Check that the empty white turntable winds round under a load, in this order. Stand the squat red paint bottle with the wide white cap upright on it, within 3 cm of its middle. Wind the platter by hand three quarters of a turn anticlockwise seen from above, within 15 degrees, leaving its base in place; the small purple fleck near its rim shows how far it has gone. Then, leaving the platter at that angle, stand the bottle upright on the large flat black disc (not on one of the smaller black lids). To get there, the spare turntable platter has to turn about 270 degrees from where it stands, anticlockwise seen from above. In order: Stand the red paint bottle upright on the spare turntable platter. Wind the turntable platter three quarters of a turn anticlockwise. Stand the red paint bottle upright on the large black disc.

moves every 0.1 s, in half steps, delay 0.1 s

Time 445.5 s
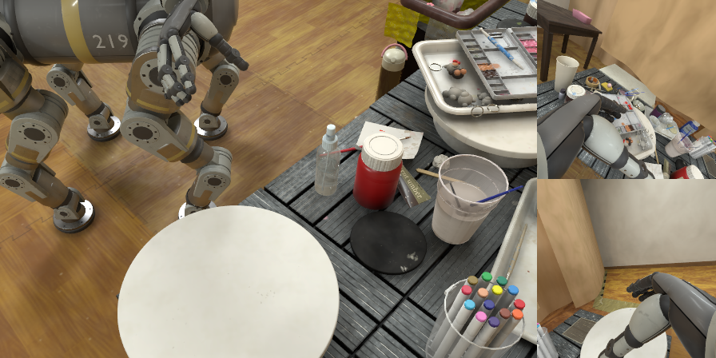C548 R479593375559554440440480423081t513490603i518589604m503590605r489590602l476588586e413528392 L566586487480538410403482514081t513510603i518411604m503411605r489410602l476412586e479555556

hold
R508502500501496502500
R519506499503488505500
R532510499505480505500
R542514499506472508500
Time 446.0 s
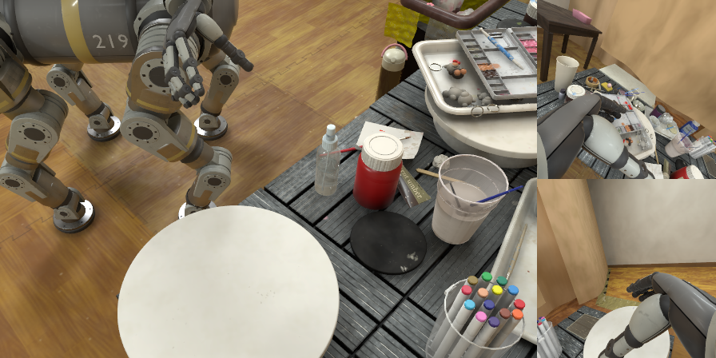C548 R481594375561556444445479419081t513490603i518589604m503590605r489590602l476588586e413528391 L566586487480538410403482514081t513510603i518411604m503411605r489410602l476412586e479555556

R551514498505468510500
R555516497507466512500
R557518498507466512500e534496447
R556518499507464512500
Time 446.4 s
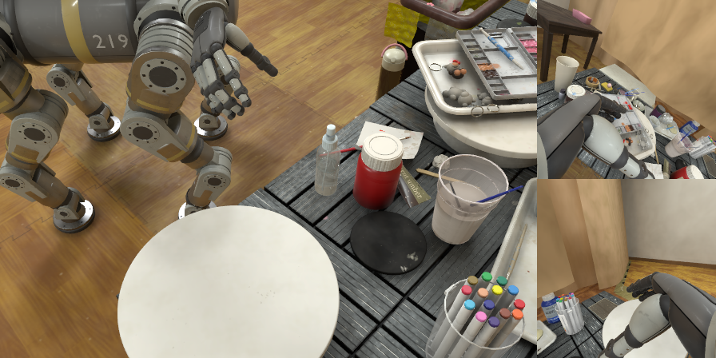C548 R491597375567562460464480409081t513490603i518589604m503590605r489590602l476588586e418528383 L566586487480538410403482514081t513510603i518411604m503411605r489410602l476412586e479555556

R557518498507464512500
R557520498507466510500
R556520499507466510500
R558520500507464512500
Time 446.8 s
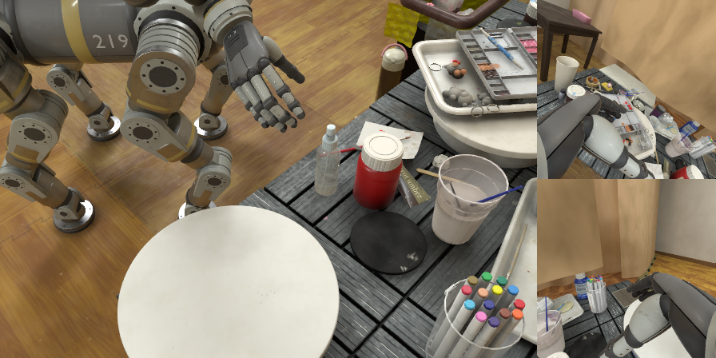C548 R505602376569570484494483402081t513490603i518589604m503590605r489590602l476588586e426527372 L566586487480538410403482514081t513510603i518411604m503411605r489410602l476412586e479555556

R556522499509464513500
R556524499509464513500
R556524499507464512500
R556526501507466512500
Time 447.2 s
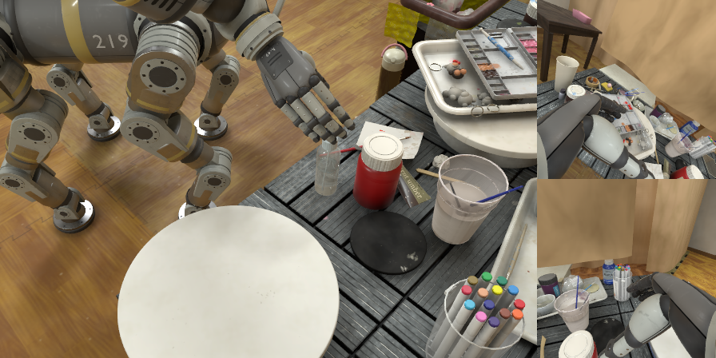C548 R518607376564577507522490403081t513490603i518589604m503590605r489590602l476588586e436526363 L566586487480538410403482514081t513510603i518411604m503411605r489410602l476412586e479555556

R551530502507466512500
R547532503507468510500
R536528504506472508500
R524524505504478507500
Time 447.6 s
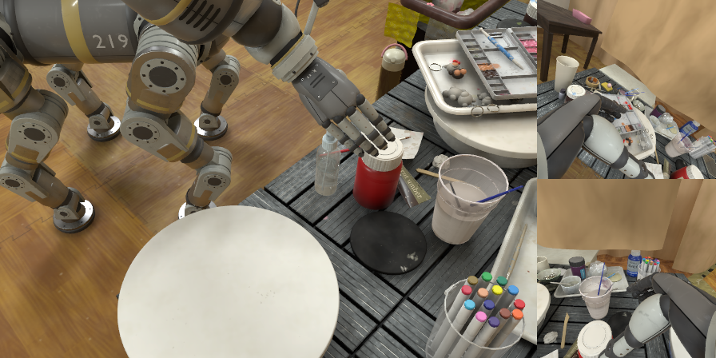C548 R528614378553581525546497411081t513490603i518589604m503590605r489590602l476588586e446525357 L566586487480538410403482514081t513510603i518411604m503411605r489410602l476412586e479555556

R512516503503488505500
R504506501501496502500
hold
hold
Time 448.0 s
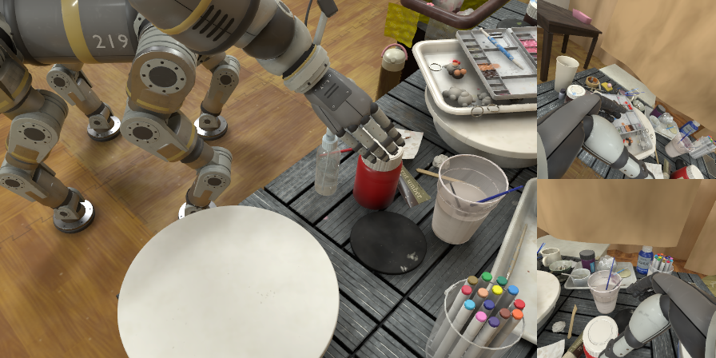C548 R530617378549582530553500415081t513490603i518589604m503590605r489590602l476588586e450526356 L566586487480538410403482514081t513510603i518411604m503411605r489410602l476412586e479555556

R500504500
R507518506
R515534513
R522550519
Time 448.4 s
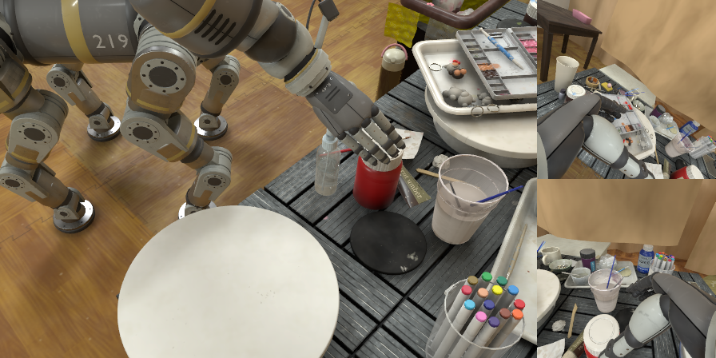C548 R531618379549582530553500415081t513490603i518589604m503590605r489590602l476588586e450527357 L566586487480538410403482514081t513510603i518411604m503411605r489410602l476412586e479555556

R526560520
R524558519
R521548514
R516536511
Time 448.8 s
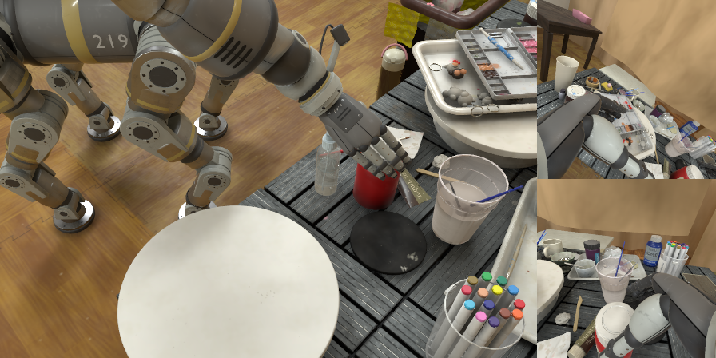C548 R536631383549582530553500415081t513490603i518589604m503590605r489590602l476588586e453539366 L566586487480538410403482514081t513510603i518411604m503411605r489410602l476412586e479555556

R510526507
R505514504
hold
hold
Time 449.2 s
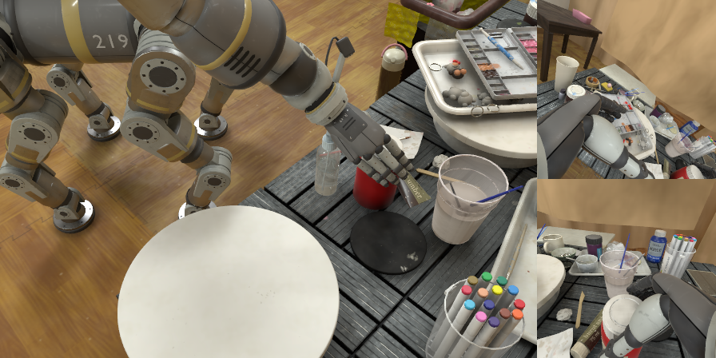C548 R538636385549582530553500415081t513490603i518589604m503590605r489590602l476588586e455544371 L566586487480538410403482514081t513510603i518411604m503411605r489410602l476412586e479555556

hold
Rt500503501i500497501m500497500r500497500l500498501
Rt500507501i500493501m500493500r500493500l500495503
Rt500510501i500490501m500490500r500490500l500493504
Rt500511500i500490500m500489500r500490500l500493503
Rt500510500i500490500m500489500r500489500l501492503
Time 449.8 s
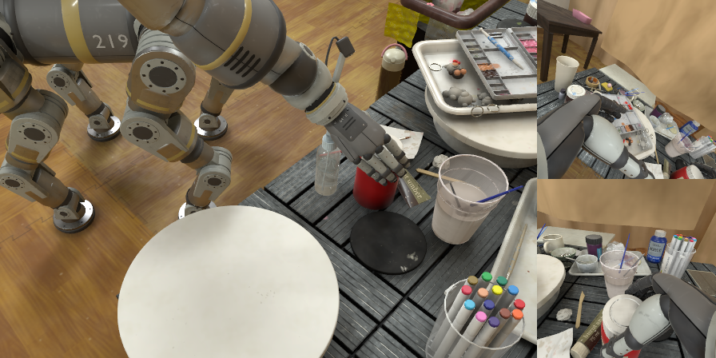C548 R538636385549582530553500415073t513496605i518582606m503583605r490583602l476583588e455544371 L566586487480538410403482514081t513510603i518411604m503411605r489410602l476412586e479555556

Rt500510500i500490500m500489500r500489500l501492502
Rt500506500i500496500m500495500r500494500l500491501
Rt500506500i500499500m500499500r500496500l500495501
Rt501519499i500494500m500497500r500499500
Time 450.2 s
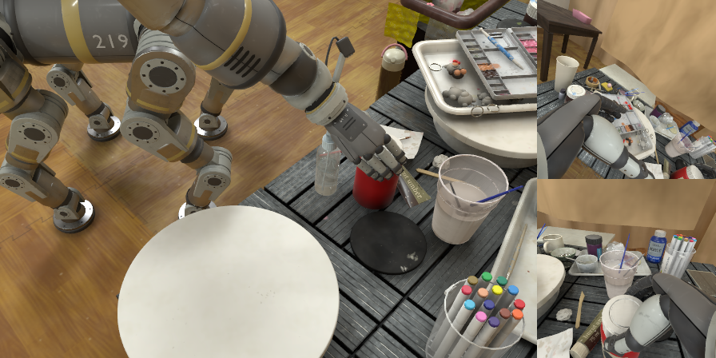C548 R538636385549582530553500415057t513504604i518572606m503574605r489571602l477571592e455544371 L566586487480538410403482514081t513510603i518411604m503411605r489410602l476412586e479555556

Rt501530496i500488499m500493499r500497500
R500488500500502500500t502533494i499485499m500491499r500496500
R500468500500508500500i499484498m500489498
R499442498500514500500i499483498l500499500
R495420496500520500500t501531494e486462463
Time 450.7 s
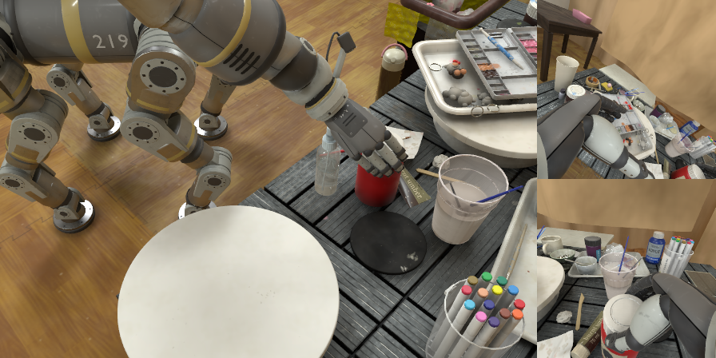C548 R538633385549582529551500414054t513507605i517572605m503575605r489572602l477571592e455542369 L566586487480538410403482514081t513510603i518411604m503411605r489410602l476412586e479555556

R483410487500524500500e481454459
R466410472500528500500e472444459
R448426456500528500500
R434452441501528498500
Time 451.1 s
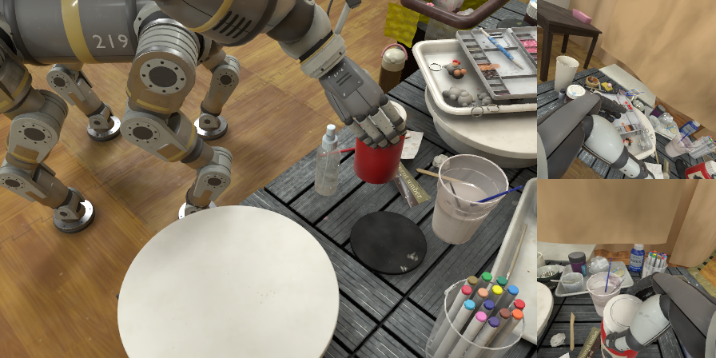C548 R535615381553582520535500406054t513507605i517572605m502574605r489572602l477570592e450532361 L566586487480538410403482514081t513510603i518411604m503411605r489410602l476412586e479555556

R424478432501528498500
R420494429500528500500
R419502427500528500500
R418504429500528500500
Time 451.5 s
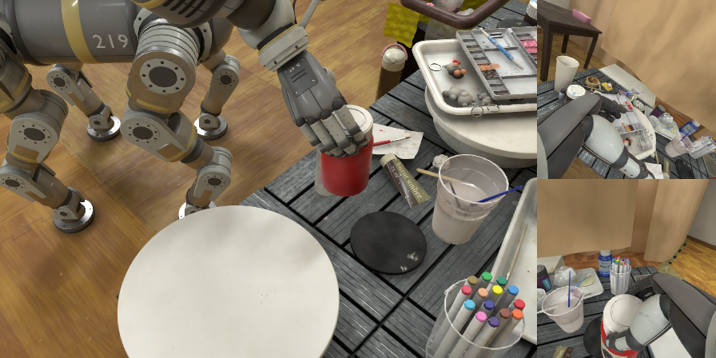C548 R519608367557582508514500401054t513507605i517572605m502574605r489572602l477570592e442520356 L566586487480538410403482514081t513510603i518411604m503411605r489410602l476412586e479555556

R420502429498528499500
R420502429498530499500t500531494m501489499r501495499
R419504427500530500500
R419504427500528500500
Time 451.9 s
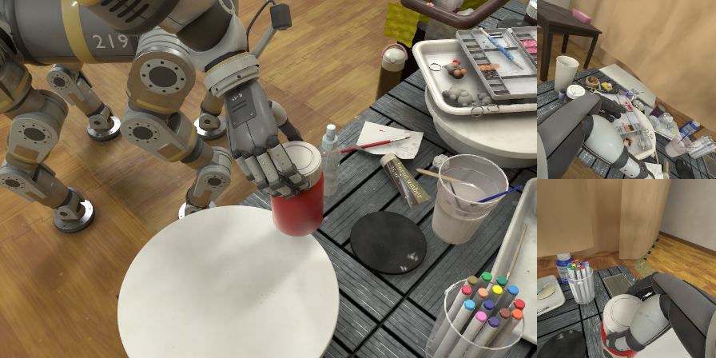C548 R504609353558582498496500400054t513507605i517572605m503574605r489572602l477570592e435513355 L566586487480538410403482514081t513510603i518411604m503411605r489410602l476412586e479555556

R422506432499528502500e484476499
R428510438499526502500
R447520452500518500500
R468530474500510500500
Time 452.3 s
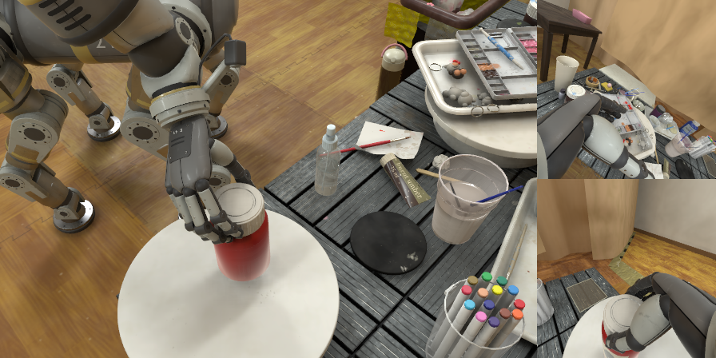C548 R485611335555582485473500404054t512507605i517572605m503575605r489572602l477570592e431508355 L566586487480538410403482514081t513510603i518411604m503411605r489410602l476412586e479555556

R488528490
R499514498
hold
hold
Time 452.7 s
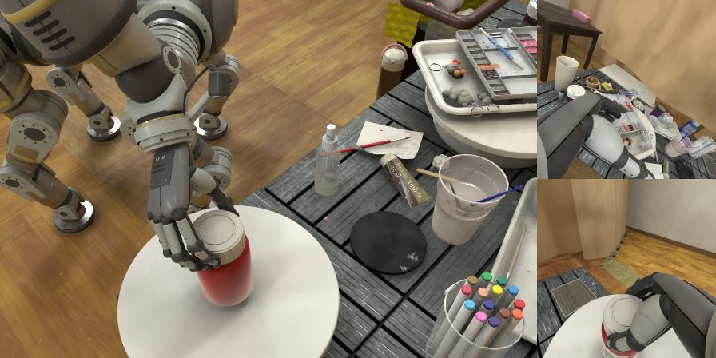C548 R481616332554582482469500405054t512507605i517572605m503575605r489572602l477570592e430512358 L566586487480538410403482514081t513510603i518411604m503411605r489410602l476412586e479555556

R499510502
R500520500
R500520500
R500512500
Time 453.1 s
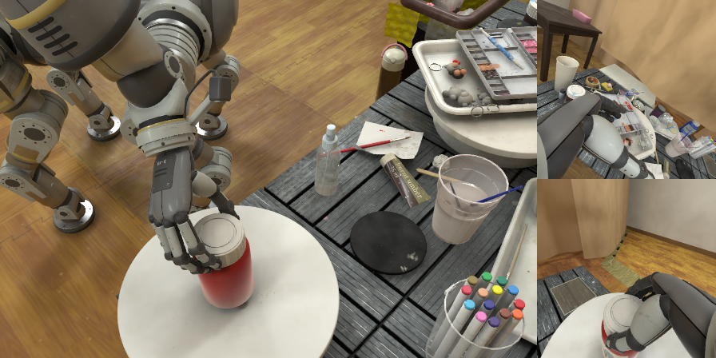C548 R481618332554582482469500405054t512507605i517572605m503575605r489572602l477570592e430514359 L566586487480538410403482514081t513510603i518411604m503411605r489410602l476412586e479555556

hold
hold
hold
R500502500t500516499i500492500m501494500r500498500
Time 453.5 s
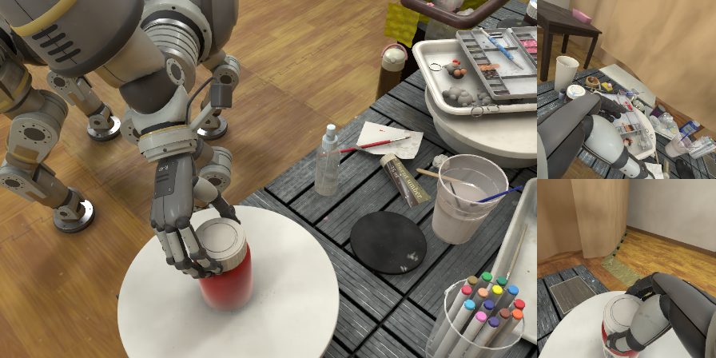C548 R481620332554582482469500405054t512507605i517572605m503575605r489572602l477570592e430516360 L566586487480538410403482514081t513510603i518411604m503411605r489410602l476412586e479555556

Rt499500500i500499500m500499500r500499500
Rt500499500i500501500m500501500r500501500l500501500
hold
Rt500501500i500501500m500501500r500502500l500502500
Rt499500500i500501500m500501500l500502500
Rt499496500i499505500m500505500r500505500l501502500
Rt500490500i499509500m500508500r500508500l500510497
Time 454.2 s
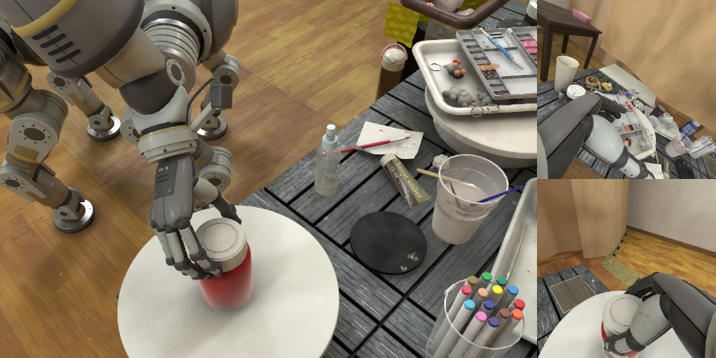C548 R481620332554582482469500405058t513504605i518574605m503576605r489574602l477572592e430516360 L566586487480538410403482514081t513510603i518411604m503411605r489410602l476412586e479555556

Rt500489499i500509500m500510500r500510500l500512496
R500500500t501493500i500506500m500506500
Rm500502500
Rm500499500
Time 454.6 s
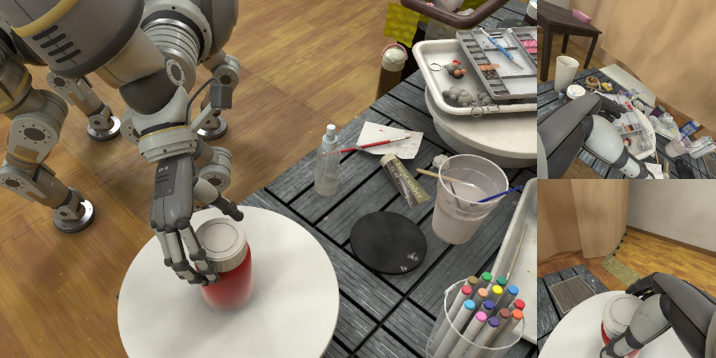C548 R481620332554582482469500405078t512494604i517584605m503586606r489583602l477582589e430516360 L566586487480538410403482514081t513510603i518411604m503411605r489410602l476412586e479555556

R493490502t500501500
R484474506
R480452513
R481434522e489438480
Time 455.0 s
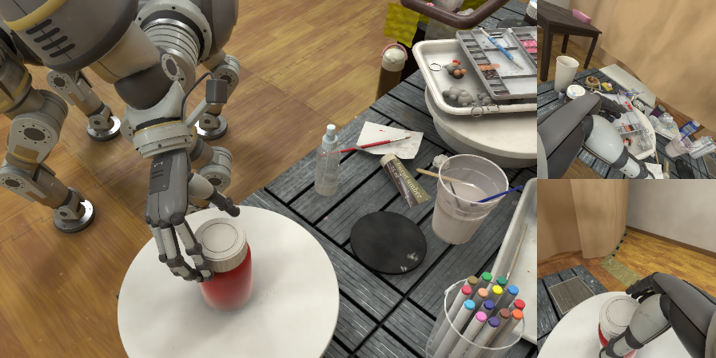C548 R479618332554582482469500405079t513494604i517585606m503586606r489585602l477583588e429513359 L566586487480538410403482514081t513510603i518411604m503411605r489410602l476412586e479555556

R510442532499498498500e497452482
R555470541499496496500e510500493
R588494548497494495500e523538500
R598502549498494493500
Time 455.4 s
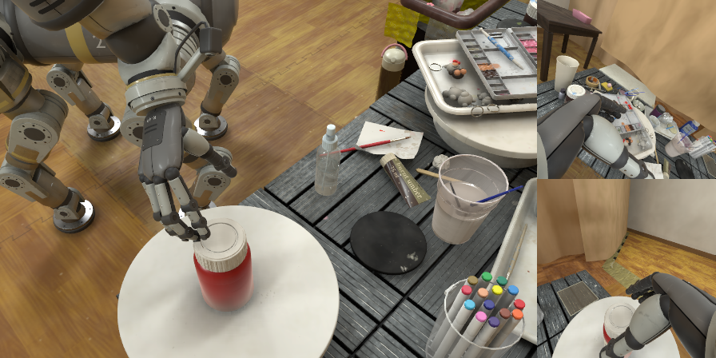C548 R482607339556581483470500405079t512494604i517585606m503586606r489585602l477583588e429505356 L565587487480538410403482514081t513510603i518411604m503411605r489410602l476412586e478555556

R593516545500494494500
R588538542499494496500
R575562536499496496500
R554582528
